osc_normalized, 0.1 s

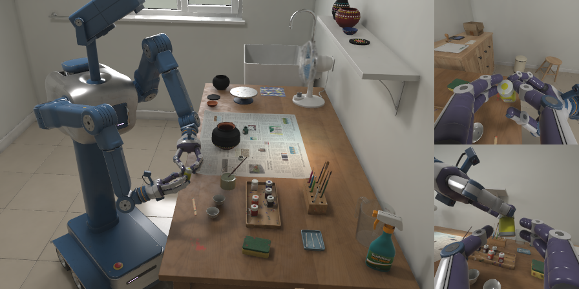R 635 38 209, 49 79 37, 79 -58 18, 44, tips 0 -31 145, 12 30 146, -12 30 146. L 638 55 244, 72 -60 -35, -63 -77 1, 18, tips 0 18 145, 12 -14 145, -12 -20 147. Camera 1598 -669 1028, -65 58 -50, 66 75 1

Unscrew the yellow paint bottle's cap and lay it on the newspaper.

[0.000, 0.000, 0.000, 0.000, 0.000, 0.000, 0.44, 0.000, 0.012, 0.000, 0.000, -0.011, 0.000, 0.000, -0.011, 0.000, 0.000, 0.000, 0.000, 0.000, 0.000, 0.000, 0.95, 0.000, 0.000, 0.000, 0.000, 0.000, 0.000, 0.000, 0.000, 0.000]
